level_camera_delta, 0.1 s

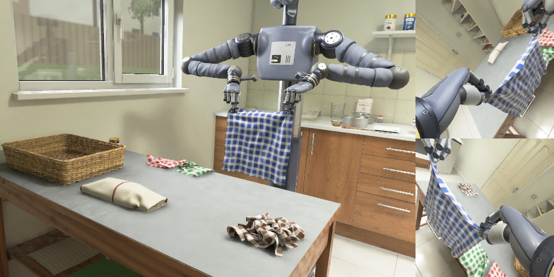R 130 165 1456, -3 98 -21, -13 -21 -97, 0, tips 16 42 124, 25 52 126, 7 53 127, -10 43 56, -22 42 51. L 344 144 1309, -18 98 -10, 86 21 46, 0, tips 13 -44 124, 24 -47 125, 6 -51 126, -10 -43 56, -22 -42 51. Base. Camera 463, 1 21 98, 100 -4 0

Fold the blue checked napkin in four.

R500524500500500500500t504537479i492477489m497479486r500500500l501499500 L500523500500500500500t508464479i493518490m499520488r499500500l500500500 B500500500
